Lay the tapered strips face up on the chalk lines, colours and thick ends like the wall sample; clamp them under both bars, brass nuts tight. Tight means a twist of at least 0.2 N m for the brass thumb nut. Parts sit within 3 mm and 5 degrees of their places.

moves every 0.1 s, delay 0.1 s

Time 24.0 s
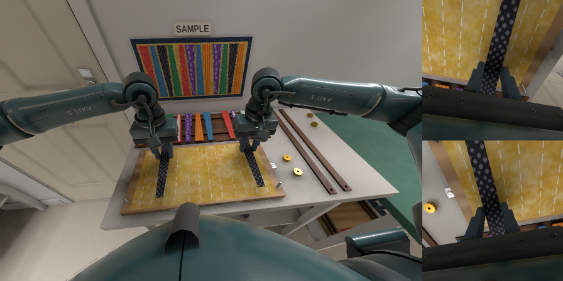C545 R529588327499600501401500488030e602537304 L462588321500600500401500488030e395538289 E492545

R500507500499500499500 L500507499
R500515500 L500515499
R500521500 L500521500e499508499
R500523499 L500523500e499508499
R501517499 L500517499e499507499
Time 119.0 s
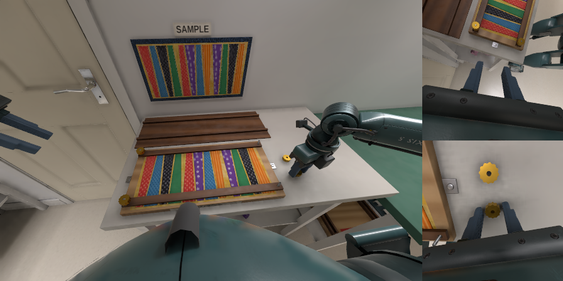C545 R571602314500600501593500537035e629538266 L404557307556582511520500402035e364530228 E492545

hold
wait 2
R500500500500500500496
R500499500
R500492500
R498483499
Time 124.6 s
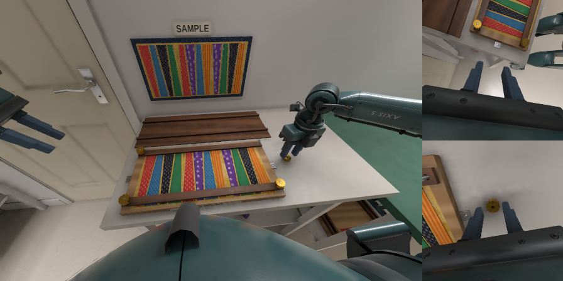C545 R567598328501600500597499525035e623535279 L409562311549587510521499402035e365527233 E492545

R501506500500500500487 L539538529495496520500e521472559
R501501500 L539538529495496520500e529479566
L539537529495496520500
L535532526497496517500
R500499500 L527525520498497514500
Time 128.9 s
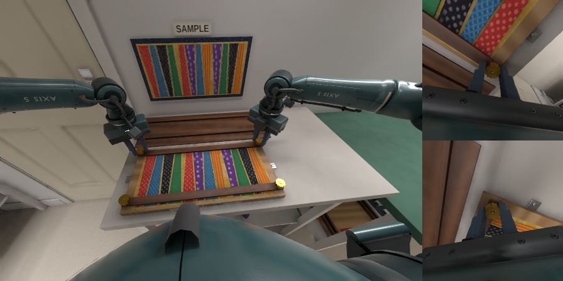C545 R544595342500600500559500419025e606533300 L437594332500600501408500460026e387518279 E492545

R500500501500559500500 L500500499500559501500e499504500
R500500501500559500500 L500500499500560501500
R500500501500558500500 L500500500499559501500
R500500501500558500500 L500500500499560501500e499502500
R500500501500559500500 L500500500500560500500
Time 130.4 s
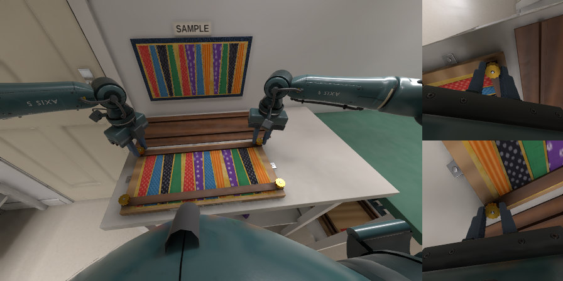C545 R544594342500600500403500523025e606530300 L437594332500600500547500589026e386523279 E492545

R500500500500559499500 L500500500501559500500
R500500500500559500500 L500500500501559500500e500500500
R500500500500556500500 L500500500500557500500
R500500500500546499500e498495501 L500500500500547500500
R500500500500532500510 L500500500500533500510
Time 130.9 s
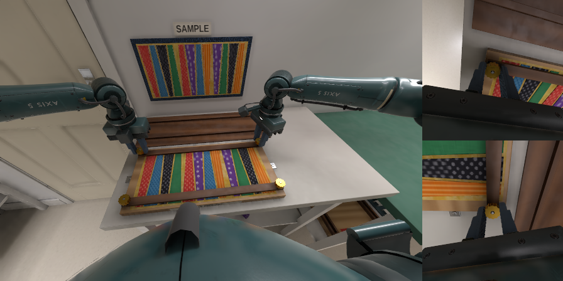C545 R544595342500600500474500596025e606531300 L437594332500600500600500501026e385525279 E492545

R500500500500506500508 L500500500500506500507
R500500500500481500500 L500500500500481500500
R500500500500459500500 L500500500500460500500
R500500500500447500500 L500500500500447500500e501496500
R500500500500441500500 L500500500500441500500
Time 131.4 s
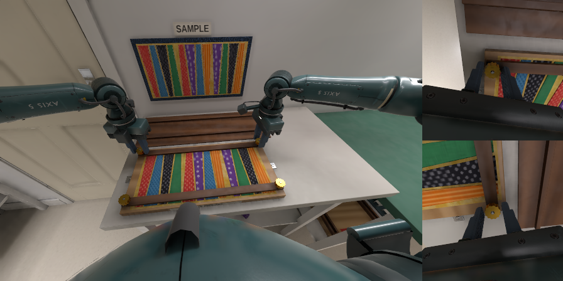C545 R544595342500600500459500591033e606531300 L437594332500600501599500515033e385525279 E492545

R500500500500441500500e500499500 L500500500500441500500
R500500500500441500500 L500500500500441500500
R500500501500440500500 L500500500500441499500e501496500
R500501500500440500500 L500500500500441499500
R500500500500441500500 L500500500500441500500
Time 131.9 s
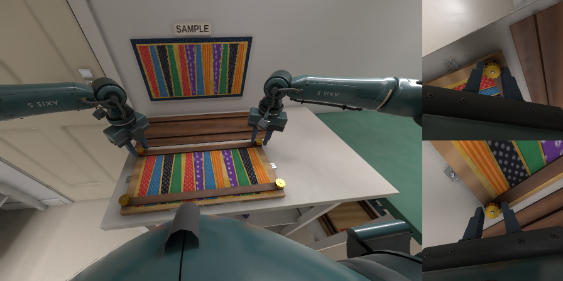C545 R544595342500600500401500515033e606531300 L437594332500600501541499591033e386524279 E492545

R500500500500441500500e500500500 L500500500500441500500e502494500
R500500500500441500500 L500500500500441500500
R500500500500441500500 L500500500500441500500
R500500500500441500500 L500500500500441500500
R500500500500440500500e500499500 L500500500500441500500e502493500
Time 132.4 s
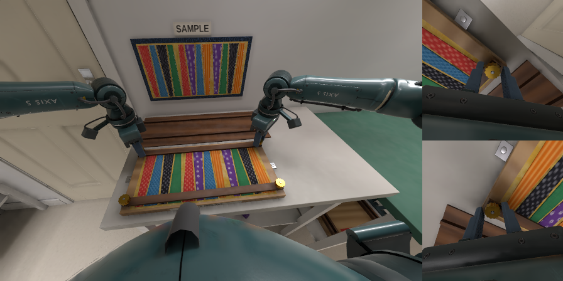C545 R544595342501600501443501418033e606532300 L437594332500600501436499577033e386521279 E492545

R500500500500440500500 L500500500500441500500
R500500500500440500500 L500500500500440500500
R500500500499441500500 L500500500500441500500e502494500
R500500500499441500500 L500500500500441500500
R500500500500440500500e500500500 L501500500500440500500
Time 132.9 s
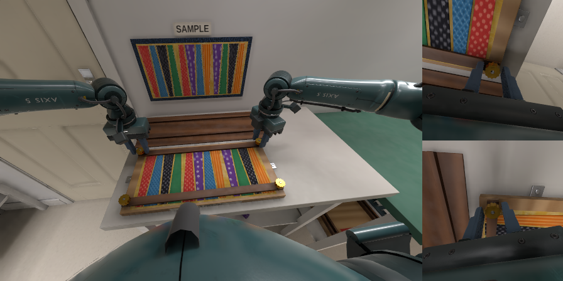C545 R544595342500600501549500413033e606533300 L437594332499600501403500478033e387518279 E492545

R500500499500440500500 L500500500500441500500
R500500500500441500500 L500500500500441500500e503493500
R500500500500441500500e500500500 L500500500500441499500
R501500500500442500500 L500500500500443499500
R500500500500453500500 L500500500500454500500
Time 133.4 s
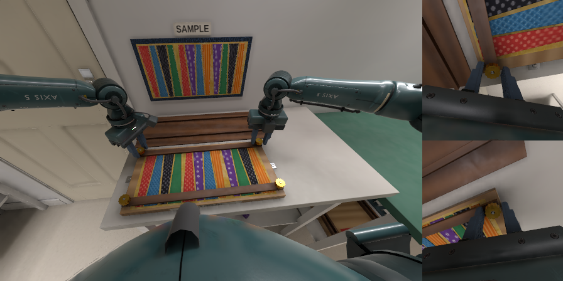C545 R544595342500600501600500506033e606533300 L438594332500600501478501403033e389515280 E492545

R500501500500468500480 L501500500500468500480
R500500500500494500500 L500500500500494500500
R500500500500520500500e501496499 L500500500500519500500
R500500500500541500500 L500500500500540500500
R500500500500553500500 L500500500500553500500e499504500
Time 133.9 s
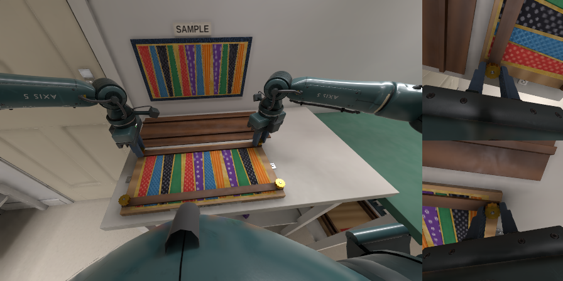C545 R544595342500600501592499539026e607533300 L438594332500600501511501401025e389514280 E492545

R500499500500558500500 L500500500500559501500
R500499500500559500500 L499500500500560501500
R500499500500559500500e500498500 L499500500500559500500
R500499500500560500500 L499500500500559500500
R500499500500560500500 L500500500500559500500
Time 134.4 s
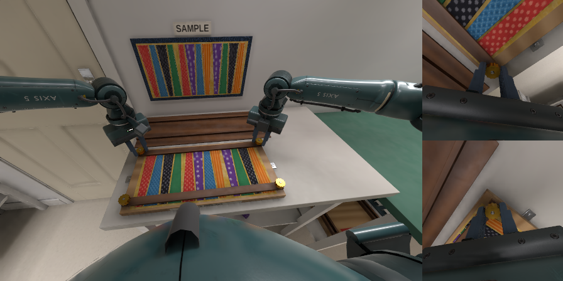C545 R544595342500600501579500439026e606533300 L438594331500600501418500442025e388517279 E492545

R500499500500559500500e500497500 L500500500500559500500e498504499
R500499500500560500500 L500500500500560500500
R500499500500560500500 L500500500500560500500
R500499500500560500500 L500500500500560500500e498503499
R500499500500560500500 L500500500500560500500
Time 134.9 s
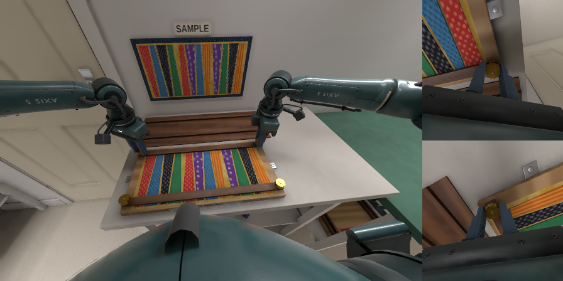C545 R544595342500600500480500402026e606532300 L437594331500600500412500547025e387521279 E492545

R500499500500559500500e498497501 L500500500500559500500
R500499500500559500500 L500500500500559500500
R500499500500560500500 L500500500500560500500e499503500
R500499500500560499500 L500500500500560500500
R500499500500560499500 L500500500500560500500
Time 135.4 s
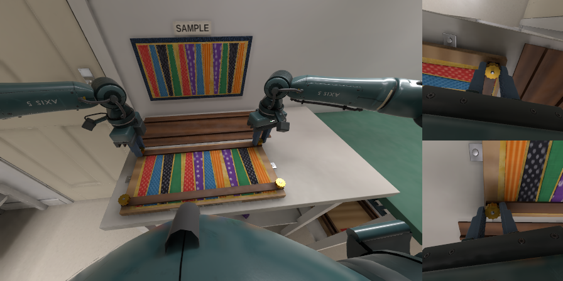C545 R544595342500600500401500486026e606531300 L437594331500600500515500599025e386523279 E492545

R500499500500560500500 L500500500500560500500e499503500
R500499500500560499500 L500500500500560500500
R500499500500559499500e498495501 L500500500500559500500
R500499500500560500500 L500500500500560500500
R500499500500557500500 L500500500500557500500e499500499
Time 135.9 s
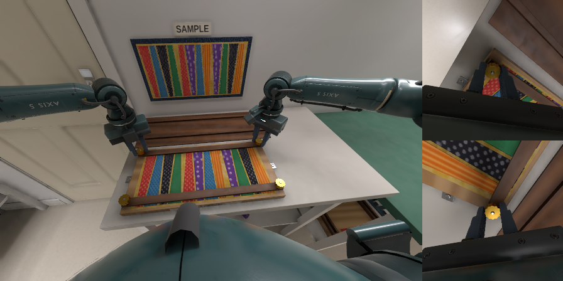C545 R544595342500600500435500576026e606531300 L437594332500600500592500540025e385525279 E492545

R500499500500547499500 L500500500500547500500
R500499500500534499500 L500500500500534500500
R500499500500519500500 L500500500500519500500
hold
R500499500500501500500
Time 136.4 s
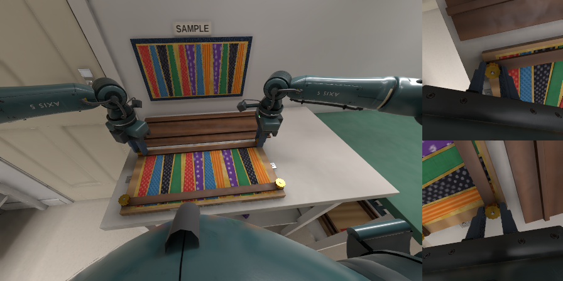C545 R544595342500600500505500600026e606530300 L438594332500600500594501467025e385526279 E492545

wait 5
R500498500
hold
hold
R500498500500487500510 L500499500500488499510
R500498500500473500507 L500499500500474499508
R500499500500459500500 L500500500500459500500
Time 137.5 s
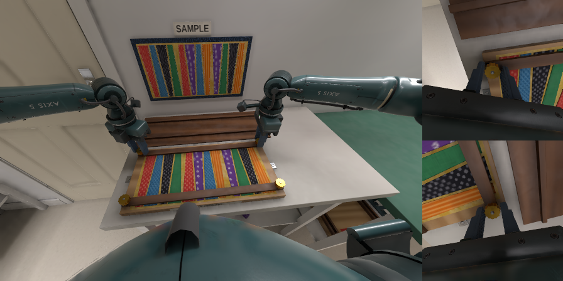C545 R544594342500600501486499599035e606530300 L438594332500600500599500485033e385526279 E492545

R500501500499447500500e500500500 L500501500500447500500e501496500
R500501500499442500500 L500500500500442500500
R500500500500440500500 L500499500500441500500
R500500500500441500500e500499500 L500500500500442500500
R500501500500441500500 L500501500500442500500
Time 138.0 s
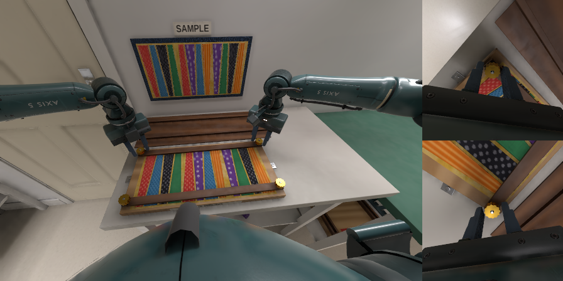C545 R544594342501600500407501537033e606531300 L437594332500600501562500578033e386524279 E492545

R500500500500440501500 L500500500500441500500e501495500
R501500499500440501500 L500500500500441500500
R500500500500441500500 L500500500500441500500e502493500
R500500500500441500500 L500500500500441500500
R500500500500441500500e500500500 L500499500500441500500
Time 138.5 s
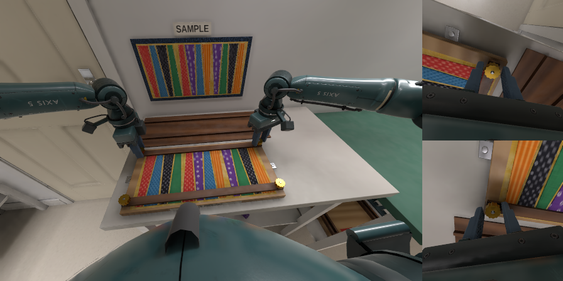C545 R544595342500600500419501441033e606531300 L437594332499600501468499595033e386522280 E492545

R500500500500440500500 L500500499500440500500
R500500500500440500500 L500500500501441500500
R500500500500440500500 L500500500500442500500
R500500500500441500500e500499500 L500500500500442499500e503492500
R500500500500441500500 L500500500500441500500
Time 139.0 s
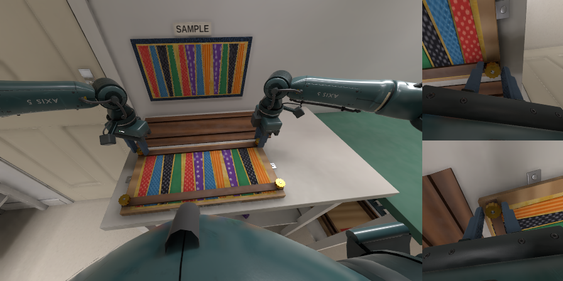C545 R544595342500600501518500402033e606533300 L437594332500600500401500514033e387520280 E492545

R500500500500440500500 L500500500500441500500
R500500500500441500500 L500500500500441500500
R500500500500440500500e500500500 L500500500500440500500
R500500499500440500500 L501500500500441500500
R500500499500440500500 L501500499500441500500
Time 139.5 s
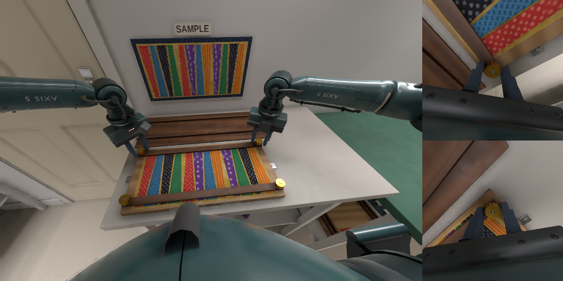C545 R544595342500600501596500474033e607533300 L438594332500600501444500417033e388517280 E492545

R500500500500443500500e499499500 L500500499500443500500e504492500
R500500500500452500500 L500500500500453500500
R500500500500467500480 L500500500500468500480
R500500500500494500500 L500500500500494500500
R500500500500520500500 L500500500500519500500
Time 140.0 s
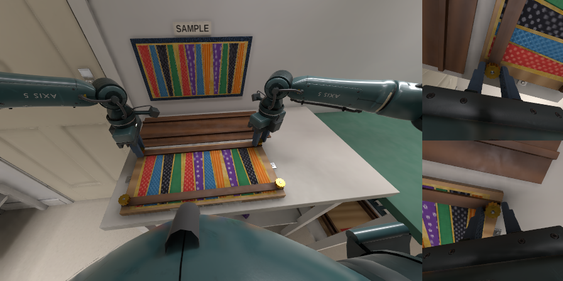C545 R544595342500600501585500552027e607533300 L438594332500600501520501402026e390513280 E492545

R500500500500540500500 L500500500500540500500
R500500500500553500500e500497500 L500500500500554500500
R500500500500558500500 L500500500500559500500
R500500500500557500500 L499500500500557500500
R500500500500544500500 L499500500500543500500
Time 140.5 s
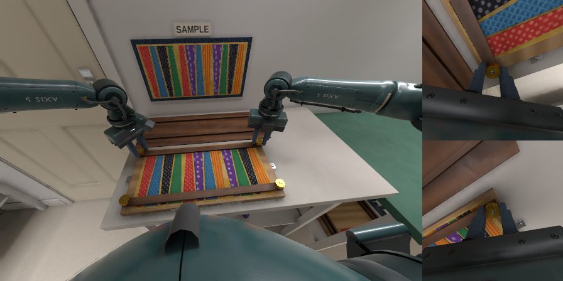C545 R544595342500600501595500470025e607533300 L438594331500600501439501420026e388517280 E492545

R500499500500529500500 L500500500500528500500e501499500
R500499500500521500500 L500500500500521500500
R500499500500520500500e498497501 L500500500500520500500
R500499500500520500500 L500500500500520500500
R500499500500522500500 L500500500500522500500
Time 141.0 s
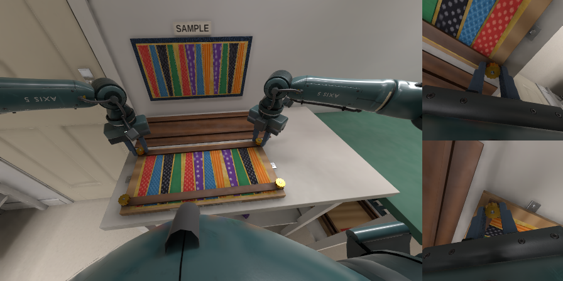C545 R544594342500600501565500424025e606532300 L438594331500600501407500464026e388518279 E492545

R500499500500536500500 L500500500500536500500
R500499501500551500500 L499500500500551500500
R500499501500558500500e500497500 L499500500500558500500e499502500
R500499501500559500500 L500500500501559500500
R501499500500560500500 L500499500501559500500
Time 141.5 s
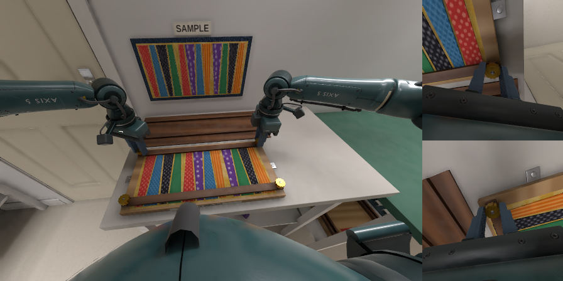C545 R544595342501600501491501400025e606532300 L437594331500600500409500541026e387520279 E492545

R500499500500559500500 L500499500500559500500
R500499500500560500500e500498500 L500499500500560501500
R500499500500560500500 L500499500500560500500
R500499500500559500500 L500499500500560500500e500501500
R500499500500559500500e501497499 L500499500501559500500
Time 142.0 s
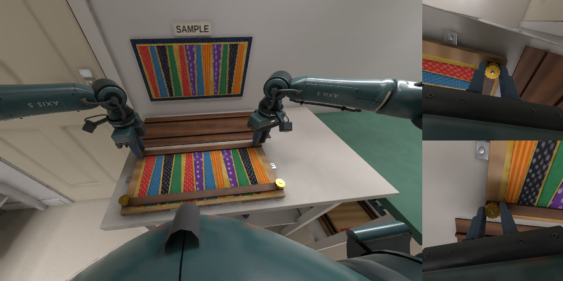C545 R544595342500600500407500464025e606532300 L437594331500600500497500600026e386523279 E492545

R500499500500559500500 L500499500501559500500
R500499500500560500500 L500499499500560500500
R500499500500559500500 L500499499500559500500
R500499500500559499500e498496501 L500499499500559500500
R500499500500559499500 L500499499500559500500e499501499
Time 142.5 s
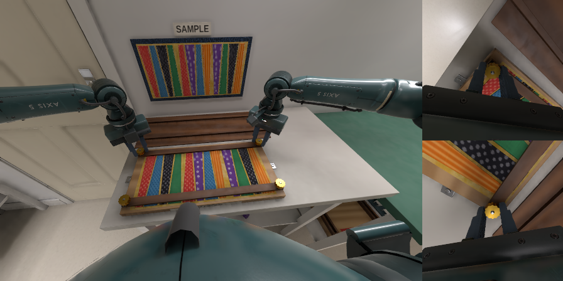C545 R544595342500600500426500568025e606532300 L437594331500600501588500547026e385525279 E492545

R500499500500558500500 L500499499500558500500
R500499500500548500500 L500499499500548500500
R500499500500532500510 L500499499500532500510
R500499500500506500508 L500499499500506500508
R500499500500481500500 L500500499500481500500
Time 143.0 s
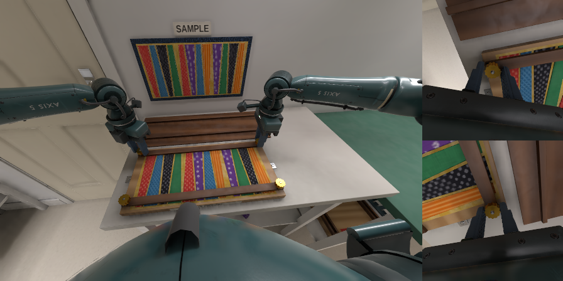C545 R544595342500600501499499600031e606530300 L437594331500600500595500468035e385527279 E492545

R500501500500460500500 L500500500500460500500e501495500
R500501500500447500500 L500500500500447500500
R500501499500442500500 L500500500500442500500
R500500499500440500500e499499500 L500501500500440500500e501496500
R500500500500440500500 L500500501500440500500
